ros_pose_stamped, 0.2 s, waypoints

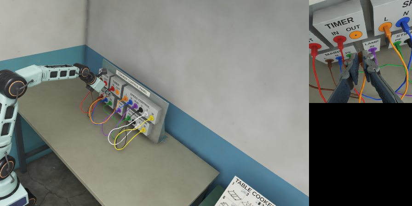R 681 84 207, 69 -1 -72, 0 -100 1, 10. Base. Camera -176 -845 1072, 68 47 -57, 66 -72 20
pose: {position: {x: 0.6806, y: 0.0838, z: 0.2067}, orientation: {x: 0.928, y: 0.000, z: 0.373, w: 0.004}}
gripper: {position: 0.0102}
base: {forward: 0.0000, left: 0.0000, turn_left: 0.000}

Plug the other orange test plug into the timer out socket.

pose: {position: {x: 0.6982, y: 0.0829, z: 0.2059}, orientation: {x: 0.924, y: 0.001, z: 0.383, w: 0.005}}
gripper: {position: 0.0000}
base: {forward: 0.0002, left: 0.0000, turn_left: 0.000}
